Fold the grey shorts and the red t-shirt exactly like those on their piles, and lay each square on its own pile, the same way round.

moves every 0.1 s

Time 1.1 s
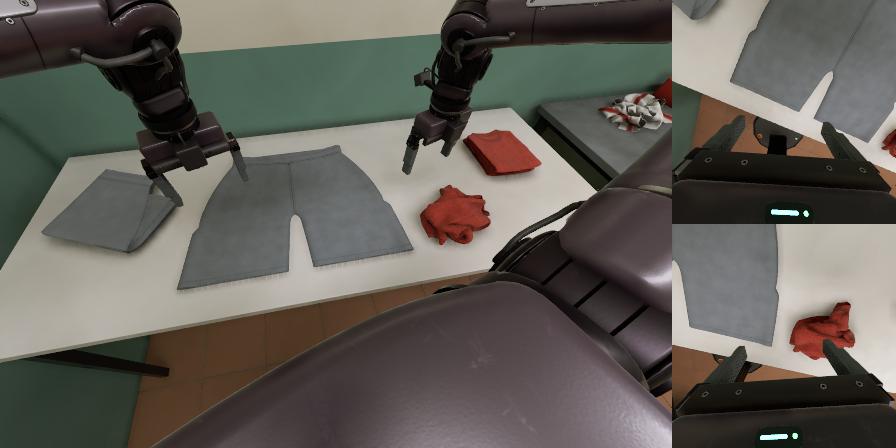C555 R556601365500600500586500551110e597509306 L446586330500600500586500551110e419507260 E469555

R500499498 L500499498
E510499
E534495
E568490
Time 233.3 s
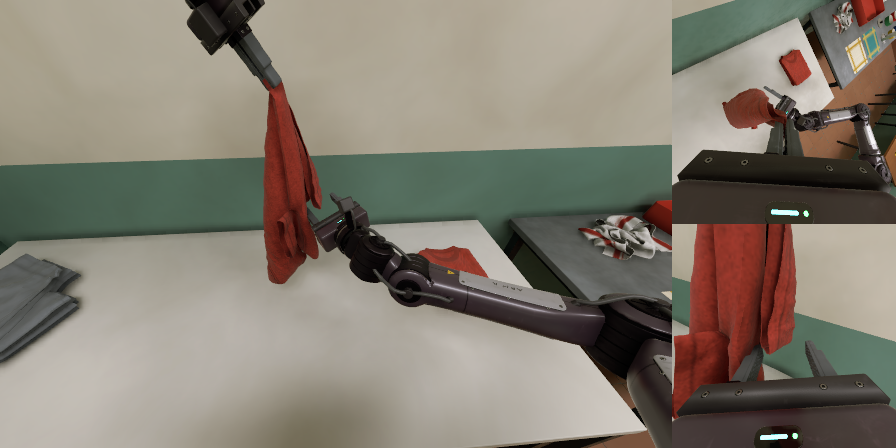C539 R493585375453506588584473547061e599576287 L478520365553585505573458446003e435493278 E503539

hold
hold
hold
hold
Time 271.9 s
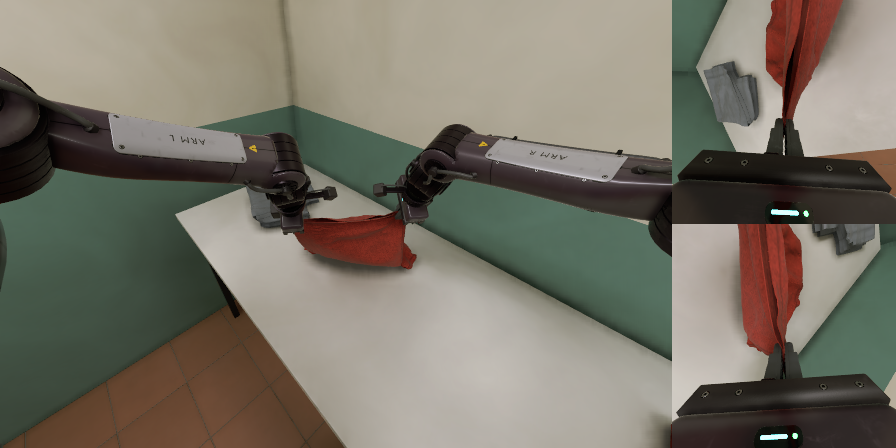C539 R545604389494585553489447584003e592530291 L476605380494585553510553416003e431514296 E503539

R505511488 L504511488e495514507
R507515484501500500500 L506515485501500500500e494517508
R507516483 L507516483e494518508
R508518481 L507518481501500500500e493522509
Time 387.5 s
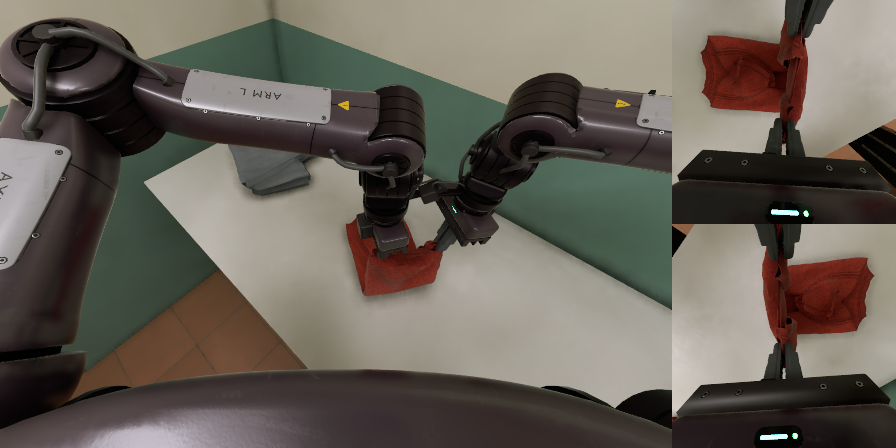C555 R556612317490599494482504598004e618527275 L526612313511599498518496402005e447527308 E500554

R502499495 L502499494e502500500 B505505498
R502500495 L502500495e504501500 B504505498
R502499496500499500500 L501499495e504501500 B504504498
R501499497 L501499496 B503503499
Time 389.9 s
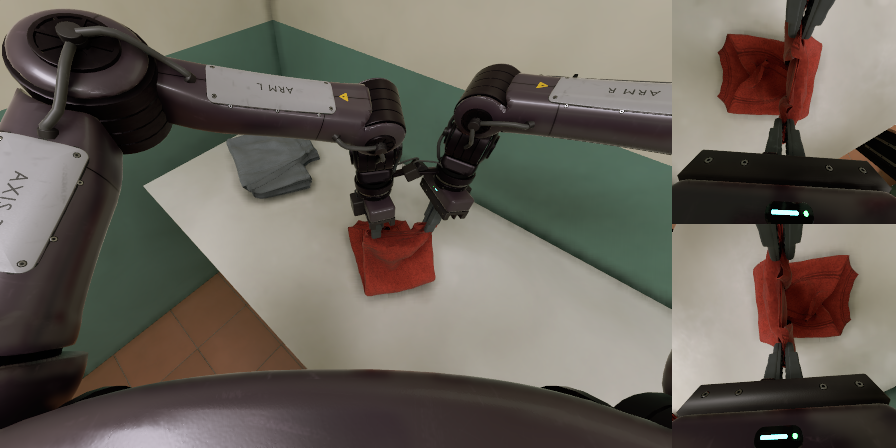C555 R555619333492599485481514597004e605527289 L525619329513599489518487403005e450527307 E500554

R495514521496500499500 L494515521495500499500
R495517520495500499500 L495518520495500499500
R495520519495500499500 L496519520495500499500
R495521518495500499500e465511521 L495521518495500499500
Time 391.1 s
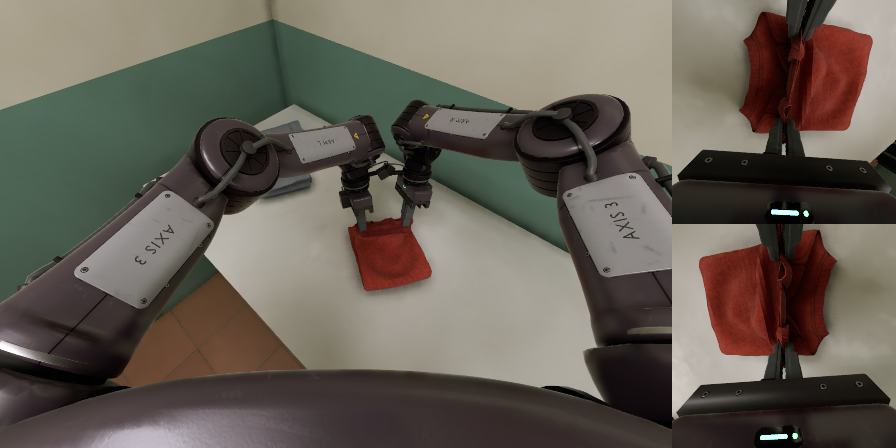C555 R551644353496594466482532593004e569545308 L521644349516594470518467407004e472550305 E500554

R499512502 L498513502499500499500e510516495
R498510500499500500500 L497510501499500499500e508515495
R499506498 L498505498499500500500e507511496
L499501497e504506498
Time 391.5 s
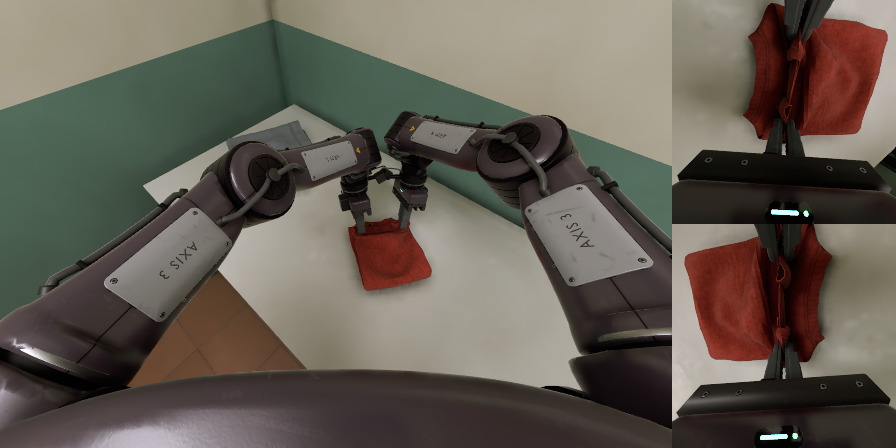C555 R550649355496594465482534592004e562551309 L521649351517593469517466408004e475555303 E500554

hold
hold
hold
R499499497
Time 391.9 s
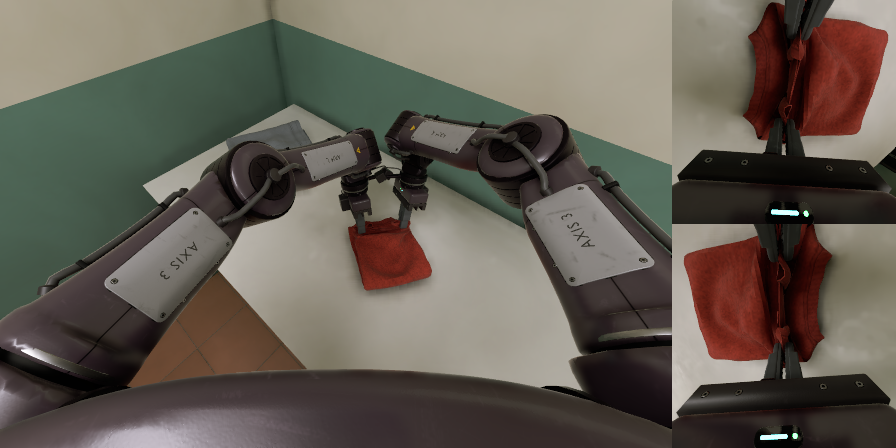C555 R551649355496594465482534592004e563551309 L521649351517593468518466408004e475555303 E500554

hold
L497498496
hold
R500499496
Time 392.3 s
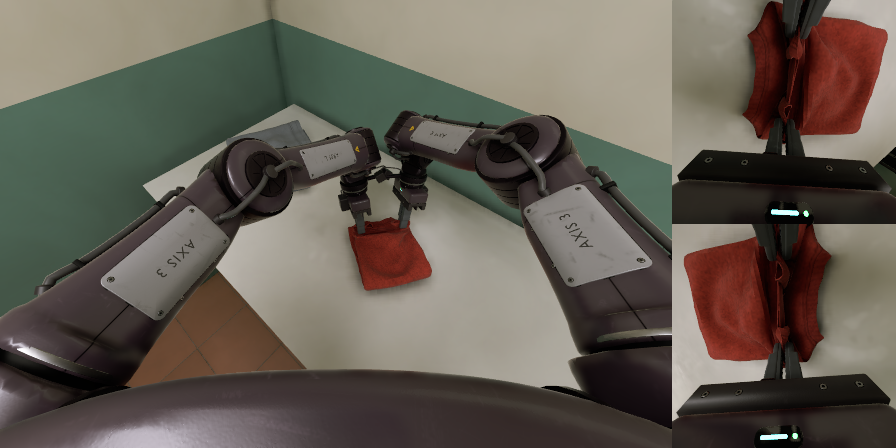C555 R550649355496594465482534592004e562551309 L521649350517593468518466408004e475554304 E500554

hold
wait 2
R500501497 L498501498
R500502497 L498503500501500500500
R499502497 L498503500
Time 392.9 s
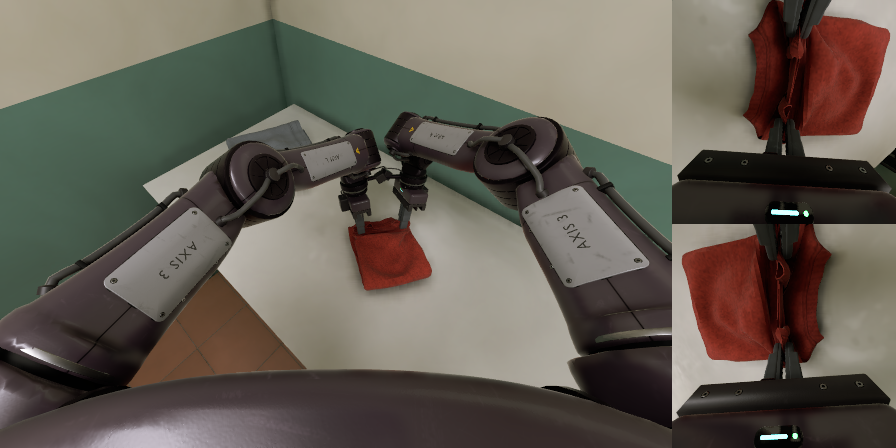C555 R551650355496594465482534592004e562552309 L521650351517594469518466408004e475555303 E500554

R499501498501500500510 L497502500502500500504
R499501497502500500505
R500500497502500500513 L498499498502500500512
hold
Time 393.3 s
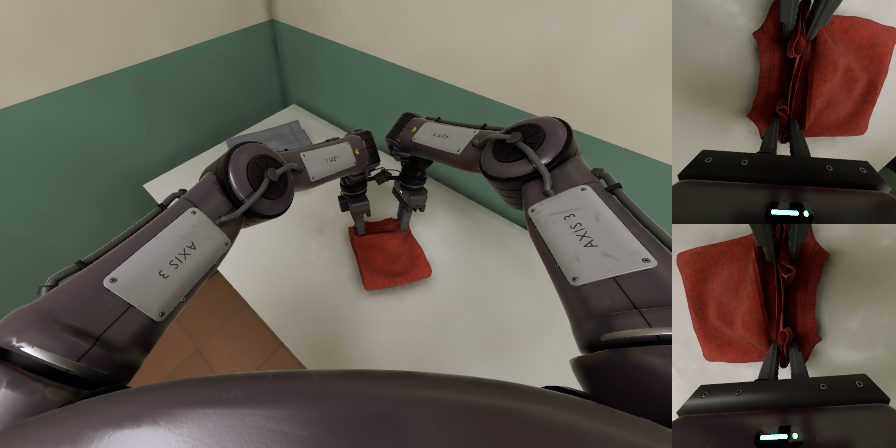C555 R550650355496594467482532593014e564551309 L520650352516594471518468407014e474555304 E500554

R500498497502500500510 L498499498502500501507
L498499498502500501500
R500499497502500500500 L498498498502500500500
R499500497503500500500 L498499497503500500500
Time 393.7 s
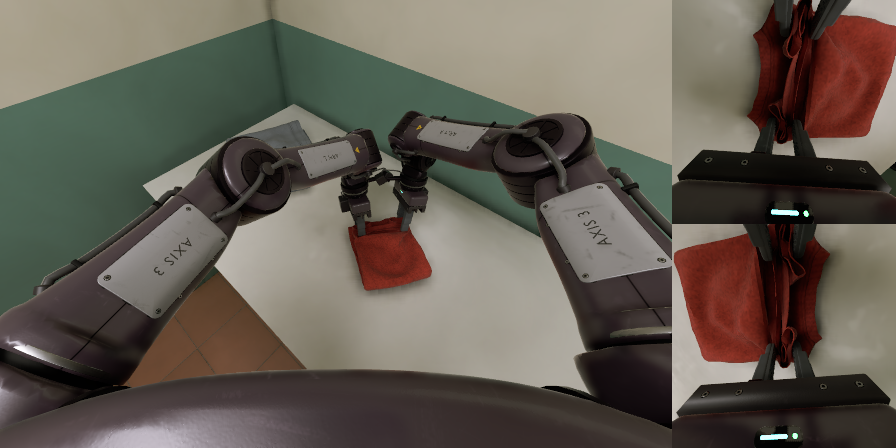C555 R551650355496595469482530594024e567550309 L520650352515595473518471406024e473554304 E500554

R499499498504500501500 L498499498504499501500
R499499499505500501500 L498499499505499501500
R499500501506501501500 L498500500506500501500
R498501504507500501500 L497501504507500501500
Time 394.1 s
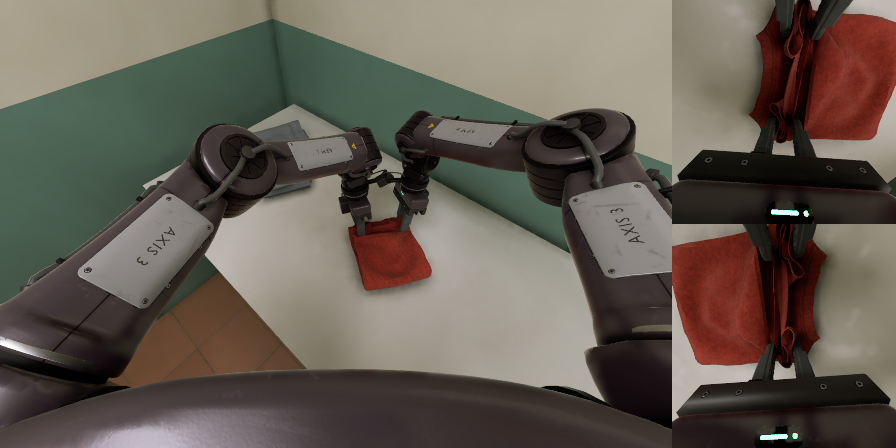C555 R550651356494597476482522596024e575548307 L520651352514597481519478404024e469551306 E500554

R498501507507500501500 L496501507507500501500
R497501509507500501500 L496501509507500501500
R497501510507500502500 L497501510507500501500
R497501510506500502500 L497500510506500501500
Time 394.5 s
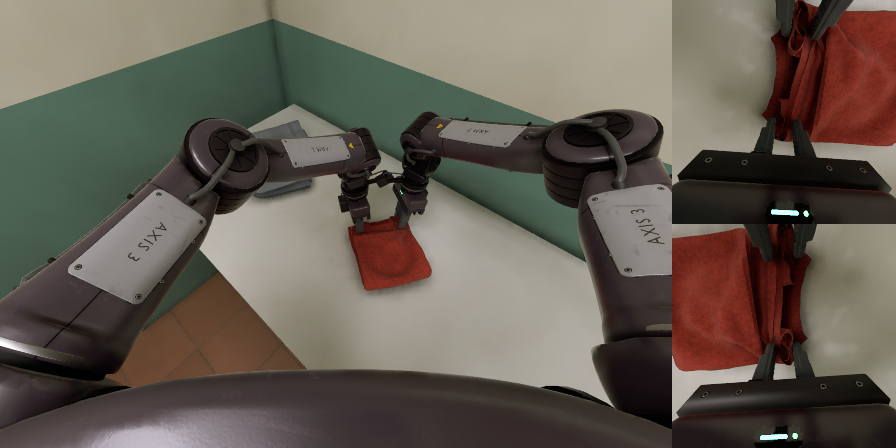C555 R549651360492599487481512598024e580547306 L519652357513599491519489402024e467550306 E500554

R497500511506500501500 L496499510506500501500e504508499
R496499513505500501500 L495499512505500501500e507510498
R496499514504500500500 L494500514504500501500e511511495
R496499514503500500500 L496500514e515510494
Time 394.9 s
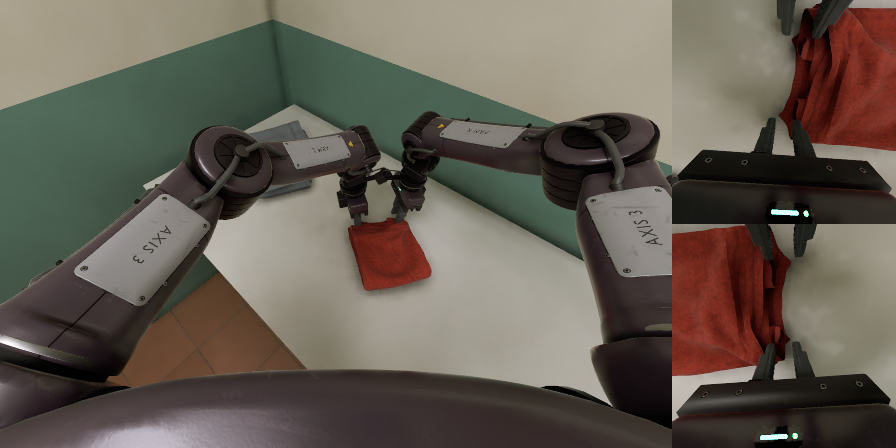C555 R548652366491599494481504598024e578548307 L518652363511599498519496402024e469553306 E500554

R497498514503500501500 L496499513503500500500e513509495
R497498510503500501500 L497497509504500501500e509506496
R498496506503500500503 L497496505503500501503
R498492502503500500500 L497491502503500500500
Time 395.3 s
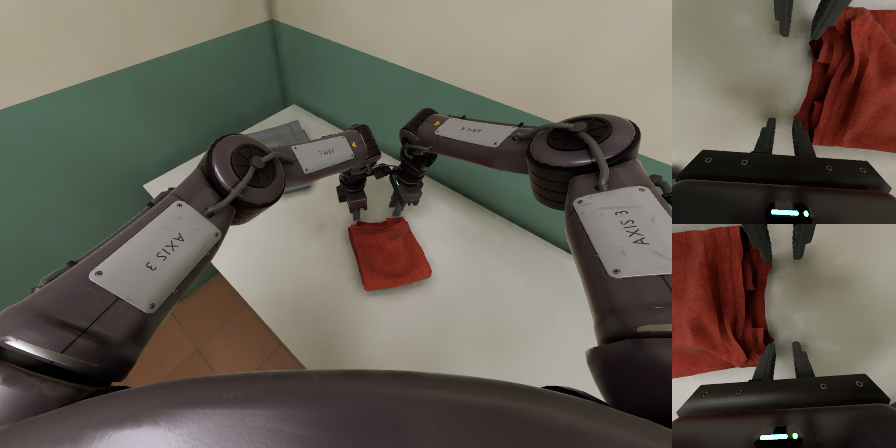C555 R547652371490599497481501598024e576549307 L517652368510599502519500402024e472554304 E500554

R499486502503500500504 L497485501503500500505
R499480501503500501500 L496480501503500500500
R498475500503500501506 L497476499503500501500
R499471500503500500500 L498472499e494488502
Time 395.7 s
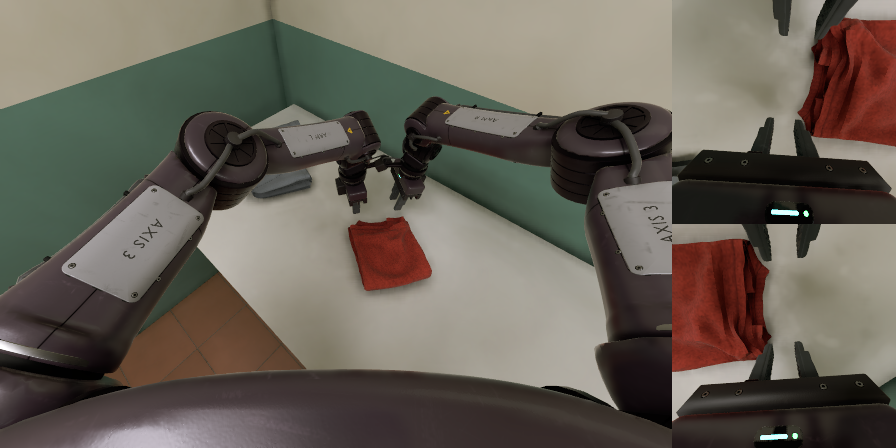C555 R547645373489599502481496598030e581544306 L517645370510599506519504402029e467547306 E500554

R499472499502500500500e504485498 L499472498502500500500e494489501
R500482499 L498482498
hold
R499501498500500500500
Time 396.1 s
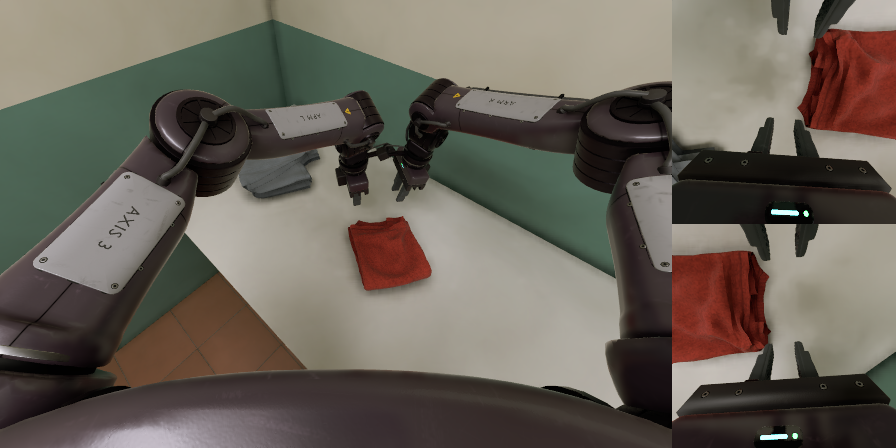C555 R547636373489599504481494598030e583539305 L517636370509599509519507402029e465543308 E500554

R499499499 L499499499
hold
hold
hold
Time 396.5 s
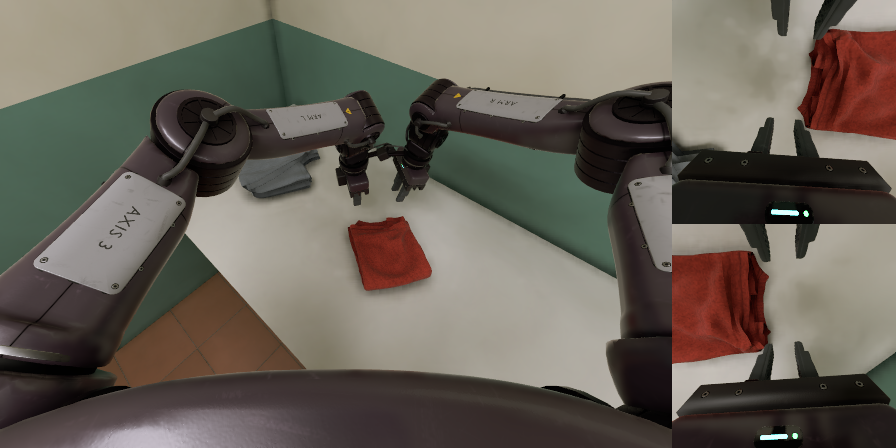C555 R547636373489599505481493598030e583539305 L517636370509599509519507402029e464542307 E500554

R499498498
hold
hold
hold
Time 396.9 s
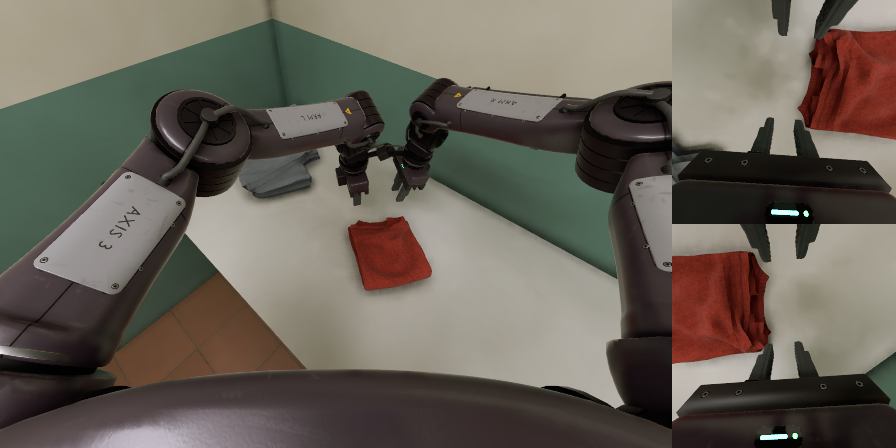C555 R547635373489599505481493598030e583539305 L517636370509599509519507402029e465542307 E500554

R499497489 L490498494501500500500
R499496480501500499504 L482496490501501500503
R498496474 L476494488502501500500
R497497471500500499507 L474493487502502500500
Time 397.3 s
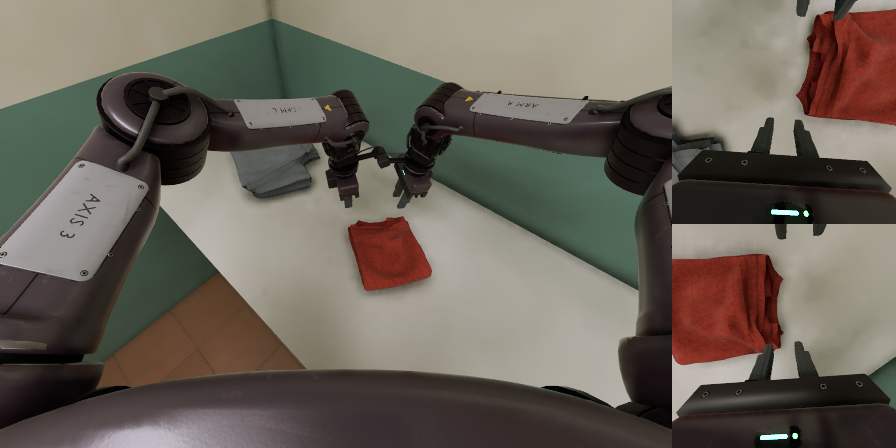C555 R547634365490599506481493598034e589537302 L509634366509599511517509402029e454539309 E500554

R498497470500500499500 L471493486501502500500
R498497468501500499503 L469493485502502499500
R498497466501500499500 L467493483502502499500e462488496
R497497465501500499503 L465491483502502500500
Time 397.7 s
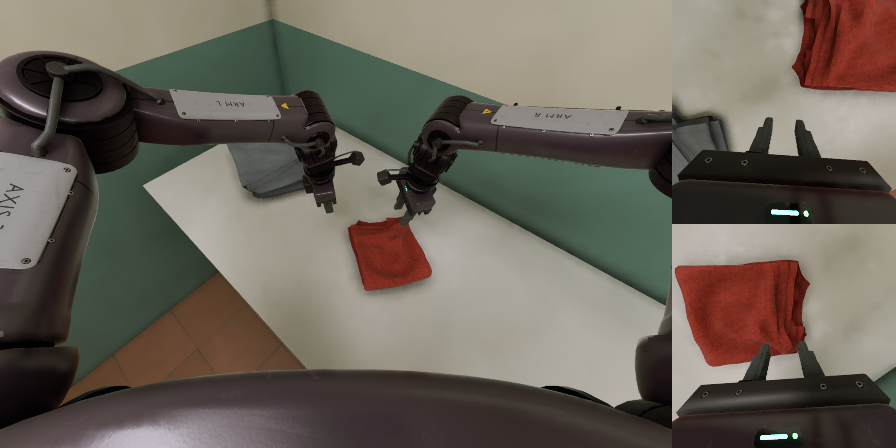C555 R546634351491599507481491598043e599536297 L496632360510599514514512402032e436534308 E500554

R498498465501500499500 L462491482502503500500
R498499466500500499504e512498491 L461492481502503500503
R498499467500500498500e508496493 L460492481502503500500
R498499468501500498503 L460492481502503500505
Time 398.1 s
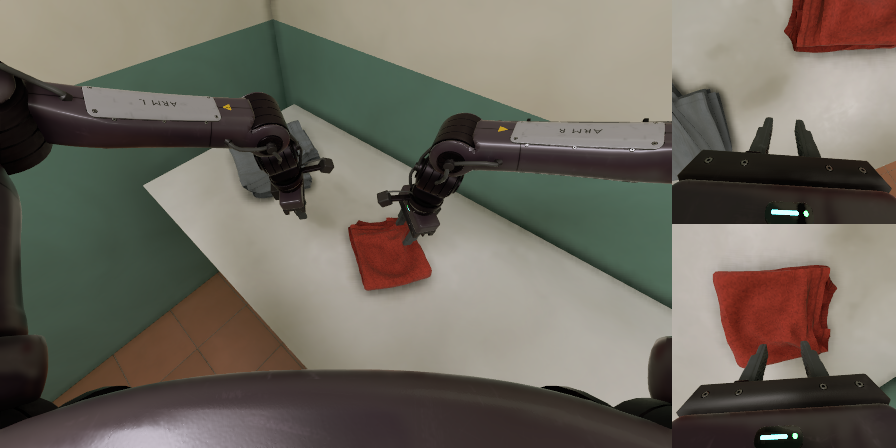C555 R545633337493599508481491598050e605535292 L479628352511598517510516402032e418529302 E500554

R498499470 L459491481503502500500
R498499472501500499500 L460491481503502500500e463494476
R498501475 L461491481502503500500e466494474
R499504477500500499500 L461491482502503500500e468497472
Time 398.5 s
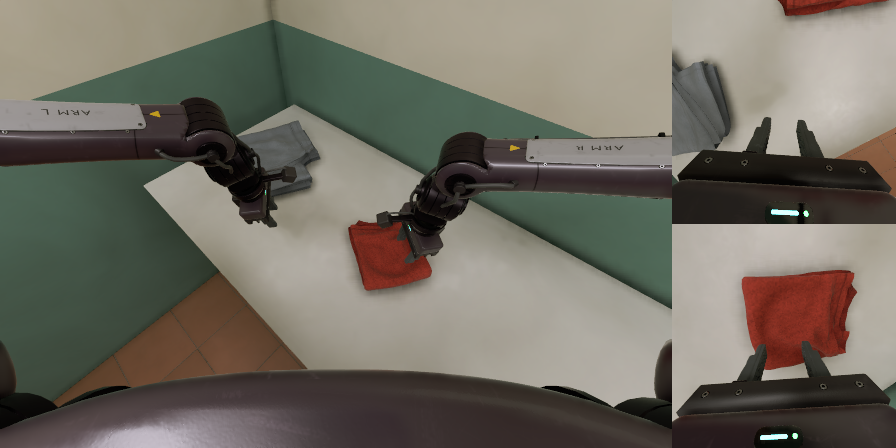C555 R545634327495599510481489598050e609535289 L464625346512597520507519402037e400527291 E500554

R499507478500500498500 L463492483502502500500e467504470
R499509480 L465493483502502500500e468511469
R499510482 L466493483502502500503e471512468
R499511484500501499500 L469493485502502500500e475513469
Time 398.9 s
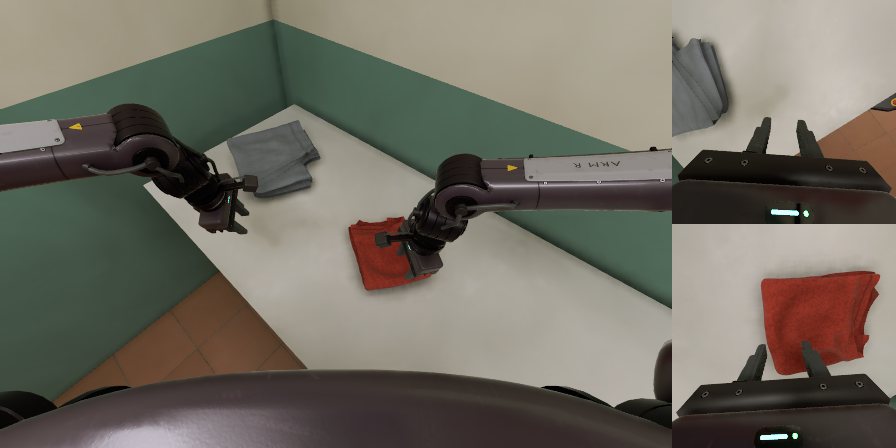C555 R544638318497599510481489598050e610537289 L446621338513596523503523403037e386530276 E500554

R500511486 L472493486502502500500
R500510488 L474494487502502501500
R500509491 L478495489
R500508493500500499500 L483496491501501500500e490513481
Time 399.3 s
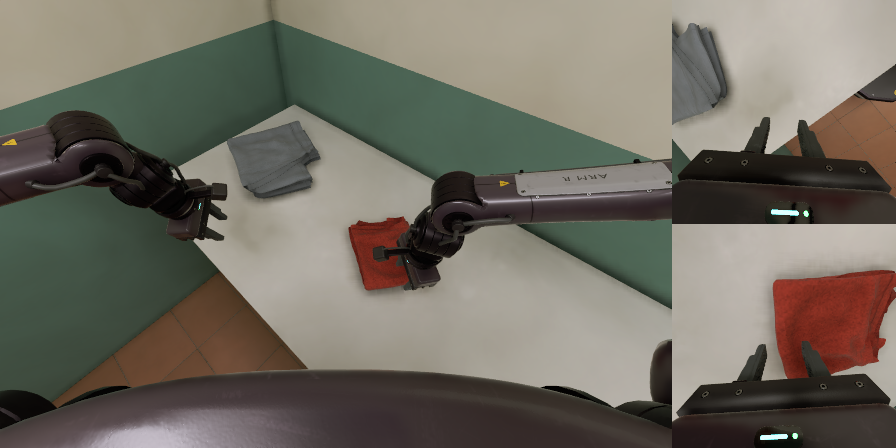C554 R544643313498599510482490598050e610539290 L436619333514596526501526403040e378535263 E500554

L490497495e495511490
R500500498
R501499499
hold
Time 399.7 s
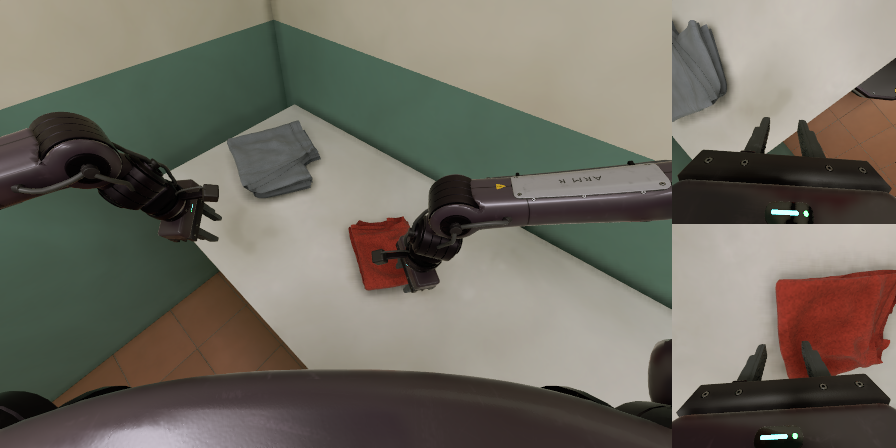C555 R544643313498599510482490598050e609540290 L434619332514596526500526403040e376538260 E500554

hold
hold
L501499499
R501500500 L503499500
hold
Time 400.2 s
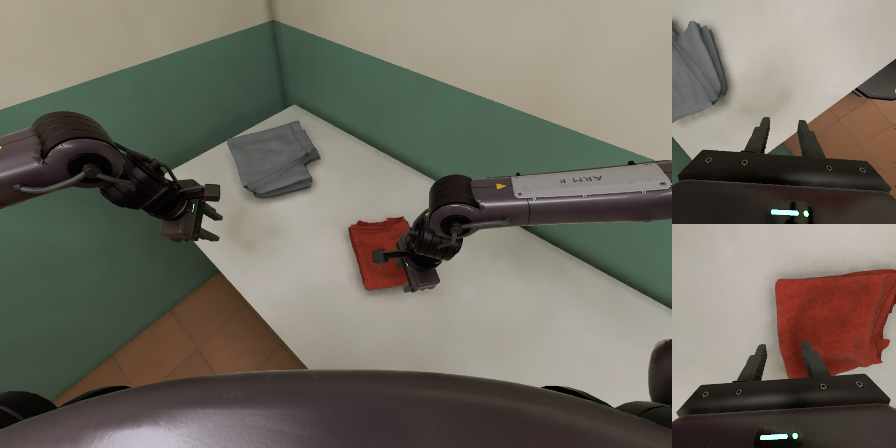C554 R544643313498599510482490598050e609540290 L434619333514596526500526403040e376538260 E500554

hold
R501500499
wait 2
R500503500
R500507500
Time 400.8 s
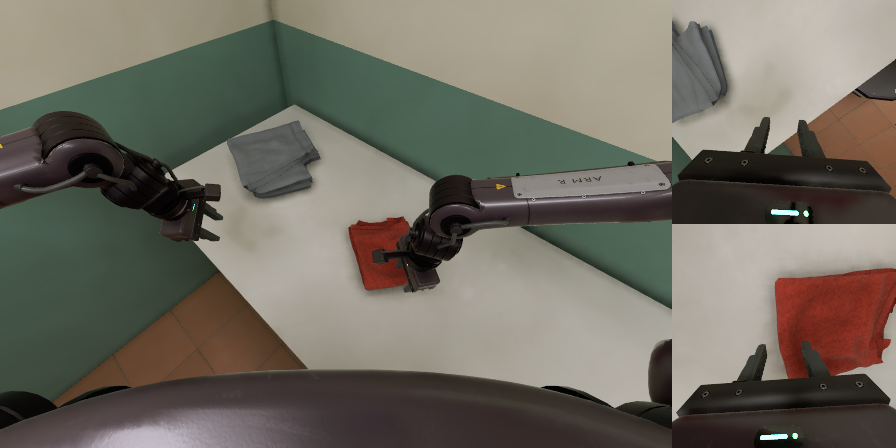C554 R544644313498599510482490598050e609540290 L434619333514596526500526403040e376538261 E500554

R500510500
R501512500
R501513501
R500513501
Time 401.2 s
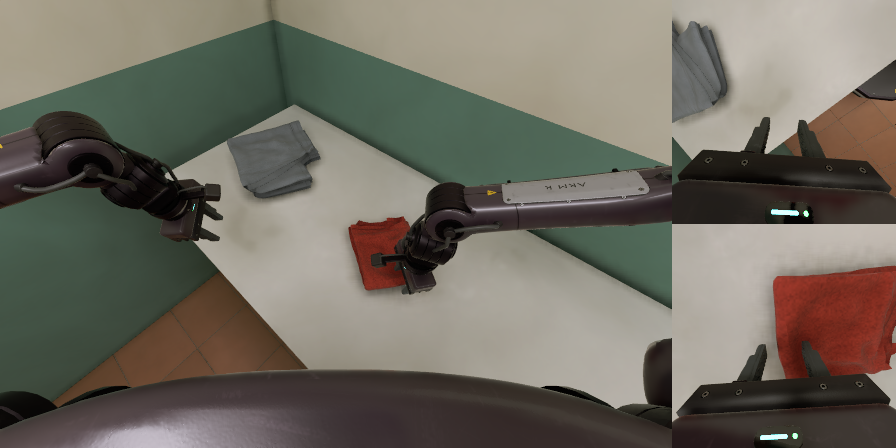C554 R544649314498599510482490598050e608543292 L434619333514596526500526403040e376538261 E500554

R500513500
R500512501
R500510500
R500508500e497502502
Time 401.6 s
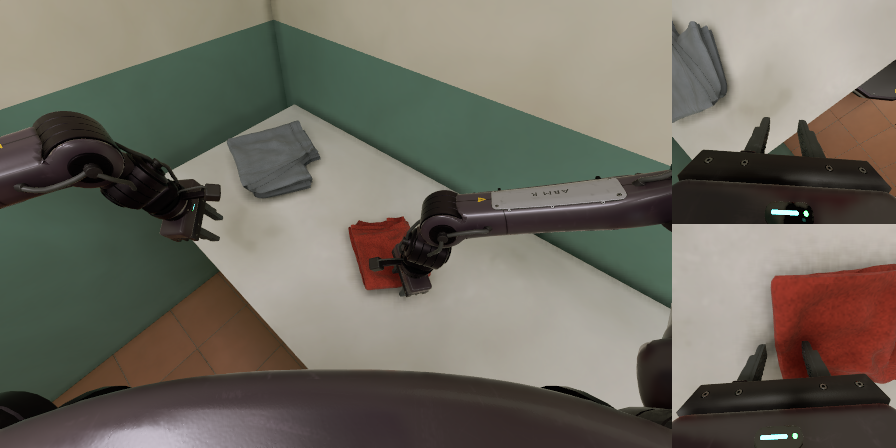C555 R544655314498599510482490598050e607546293 L434619333514596526500526403040e376538261 E500554

Re498500502 Le501499502
R500503500501500501500
hold
R501503499
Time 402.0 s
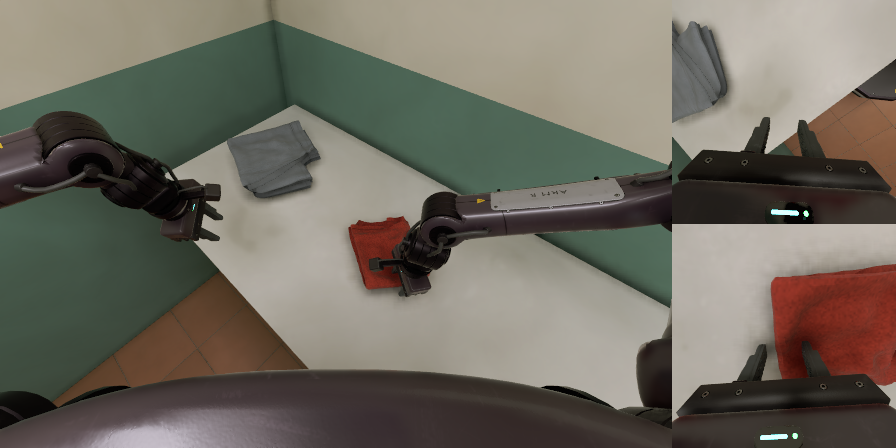C554 R544655315498599510481489598050e607546293 L434619333514596526500526403040e376538261 E500554

hold
R501503499500500500480
hold
hold
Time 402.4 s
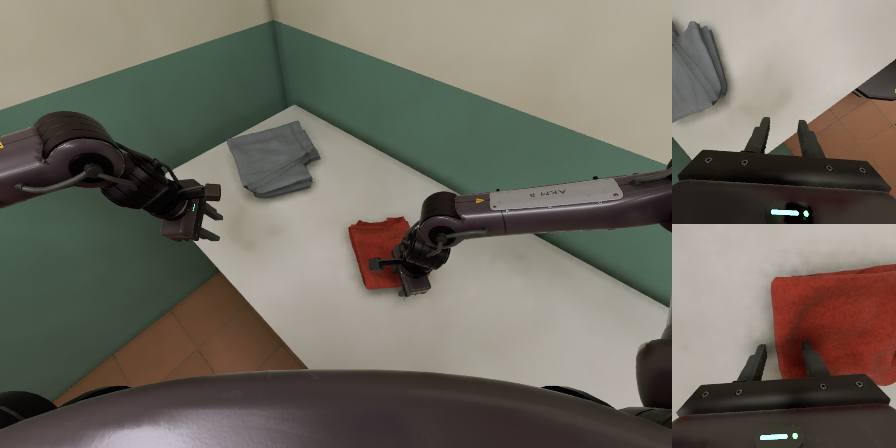C554 R544655315498599510481490598050e606546293 L434619333514596526500526403040e376538261 E500554

hold
hold
hold
hold
hold
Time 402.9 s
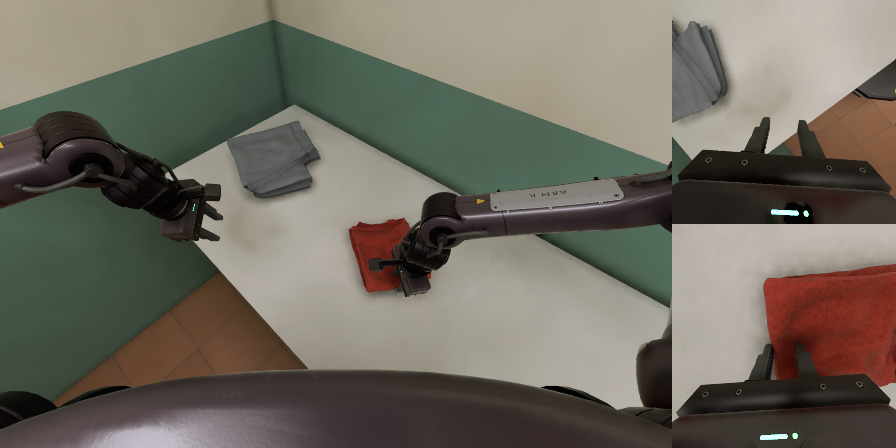C554 R544655315498599511481489598030e607546293 L434619333514596526500526403040e376538261 E500554

R502502498499500500490
R502502498499500500490
R502503497499500500496
hold
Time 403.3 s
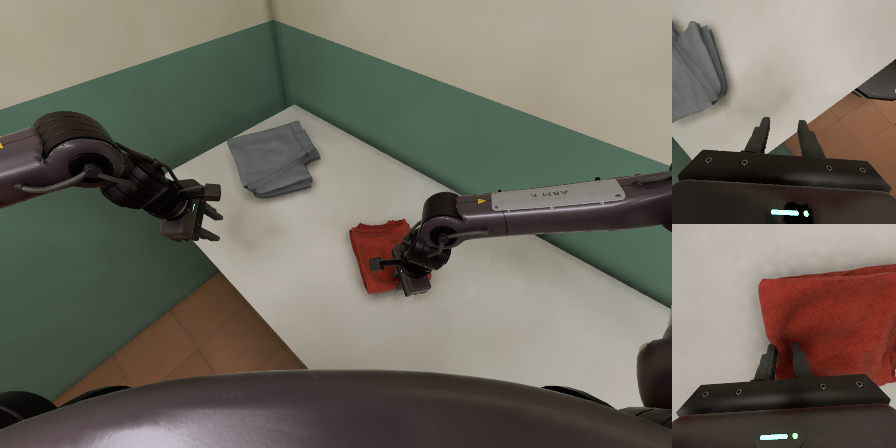C554 R544655315497599511481489598021e607546293 L434619333514596526500526403040e377538261 E500554

hold
hold
R502503497499500499497
hold
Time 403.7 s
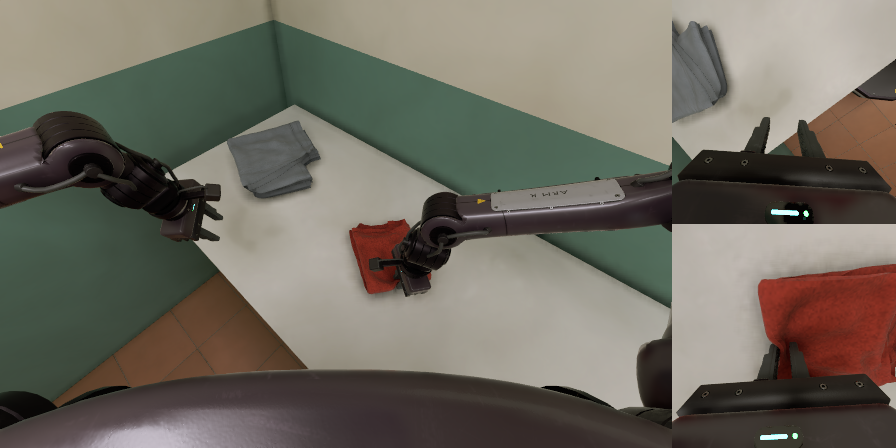C554 R544655315498599511481489598016e607546293 L434619333514596526500526403040e376538261 E500554

R502503497499500500492
R502503497499500500492
hold
hold
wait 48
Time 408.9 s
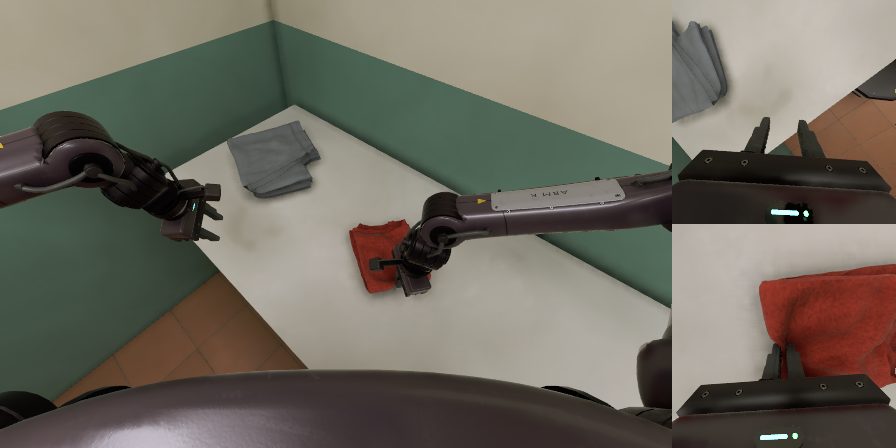C554 R544655315498599511481489598007e607546293 L434619333514596526500526403040e376538261 E500554

R501499498500500500500
R501496498501500500500
R501492500502500500500
R501489500503500500500
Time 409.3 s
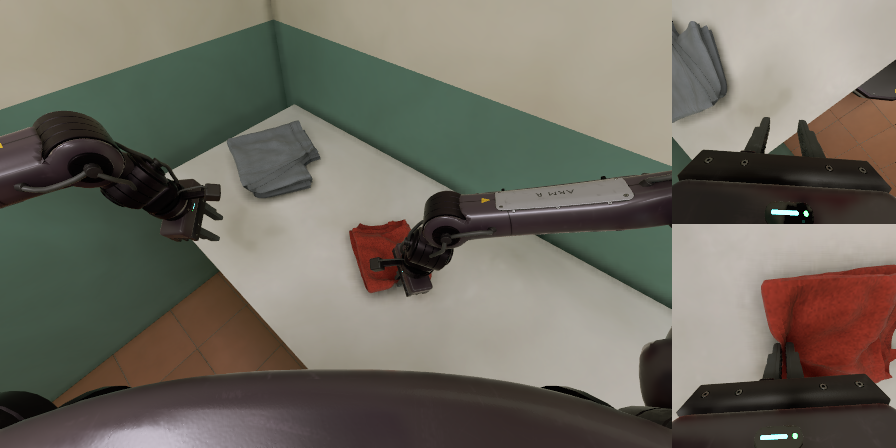C555 R544653315498599513481487597006e608545292 L434619333514596526500526403040e376538261 E500554

R500486501503500501500
R500484501503500501495
R500482502504500500500
R500481503504500500500e502488497
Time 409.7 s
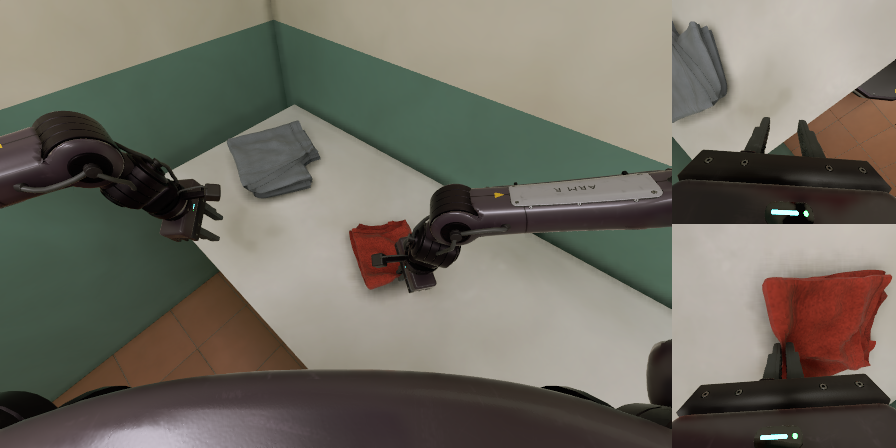C554 R544646316497598518481481596006e610542290 L434619333514596526500526403040e376538261 E500554

R500478504
R499476505501500500500
R499473507
R498471510
